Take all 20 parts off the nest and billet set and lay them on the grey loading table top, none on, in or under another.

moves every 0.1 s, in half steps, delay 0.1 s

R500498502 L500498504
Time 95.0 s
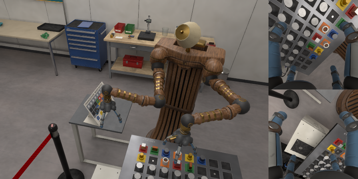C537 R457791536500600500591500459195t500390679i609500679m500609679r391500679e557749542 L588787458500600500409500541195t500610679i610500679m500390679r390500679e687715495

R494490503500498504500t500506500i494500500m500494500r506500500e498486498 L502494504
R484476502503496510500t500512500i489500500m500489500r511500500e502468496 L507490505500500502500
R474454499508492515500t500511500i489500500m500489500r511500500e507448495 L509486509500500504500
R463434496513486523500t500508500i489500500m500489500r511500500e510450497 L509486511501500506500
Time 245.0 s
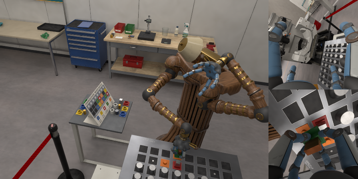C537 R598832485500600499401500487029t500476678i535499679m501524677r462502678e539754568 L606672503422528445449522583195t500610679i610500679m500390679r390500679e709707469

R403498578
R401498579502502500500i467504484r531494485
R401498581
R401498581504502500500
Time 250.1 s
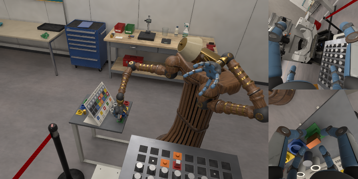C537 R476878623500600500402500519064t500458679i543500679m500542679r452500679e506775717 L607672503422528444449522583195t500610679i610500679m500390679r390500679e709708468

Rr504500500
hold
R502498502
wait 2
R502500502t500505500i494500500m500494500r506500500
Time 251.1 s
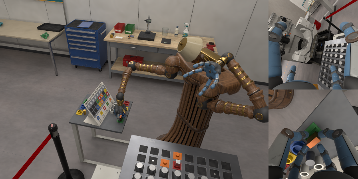C537 R476878623500600500403500525042t500469679i532500680m500531680r468500679e506775717 L606672503422528444449522583195t500610679i610500679m500390679r390500679e709708468

Rt500512500i500500499m500486499r513500499
Rt500510500i497500498m500493499r504500498
R502496502t500502497i486500493m500494495r511500493
R500484500t500507492i473500487m500486489r521500487
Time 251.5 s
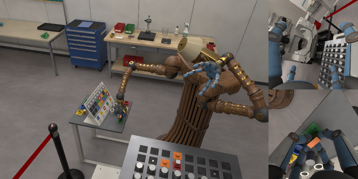C537 R476877623500600500403500525017t500482680i532501681m500518679r472500681e506775717 L607672503422528444449522583195t500610679i610500679m500390679r390500679e709708468

R498468500t500514488i464499480m500476483r532500481
R492452503t500515490i464500479r533501480e501480506
R482444504t500514492i464500480m501479487r533501481
R465462506
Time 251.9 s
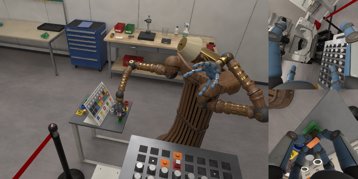C537 R475870623500600500403500525014t500482676i530500680m499516676r473499679e506772718 L606672503422528444449522583195t500610679i610500679m500390679r390500679e709708468

R447486509t500513492r532501481
R445510509
R455526508i464500479m500480487
R477536507
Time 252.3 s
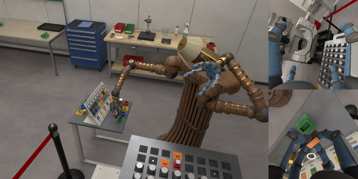C537 R464870625500600500403500525014t500482676i530500680m499516676r473499679e505770717 L606672503422528444449522583195t500610679i610500679m500390679r390500679e709708468

R494538503
R504532500
R504522502
R502510502
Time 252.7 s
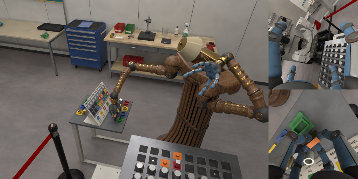C537 R462878625500600500403500525014t500482676i530500680m499516676r473499679e504775715 L607672503422528444449522583195t500610679i610500679m500390679r390500679e709708468

hold
R502496500
hold
Ri463499478m501481488
R502496500
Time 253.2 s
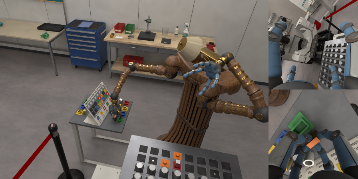C537 R462879625500600500403500525014t500482676i529500680m499516676r473499679e505776715 L606672503422528444449522583195t500610679i610500679m500390679r390500679e709708468

R502496498
hold
hold
R502496500
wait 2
R502500500t500506497i480499491m500490495r517500492
Rt500501500i499500500m500499500r501500500
